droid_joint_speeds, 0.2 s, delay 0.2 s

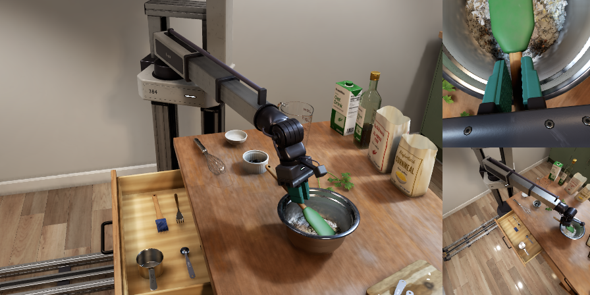R joints -45 205 201 5 -72 162, 648 621 268, 15 28 -95, 88 -47 0, 15. Torso joints 725. Base. Camera 1662 710 1009, -82 -26 -51, -30 96 0

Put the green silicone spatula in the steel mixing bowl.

[0.01, 0.005, 0.005, 0.02, -0.04, 0.00, 0.52, 0.001, 0.000, 0.000, 0.00]
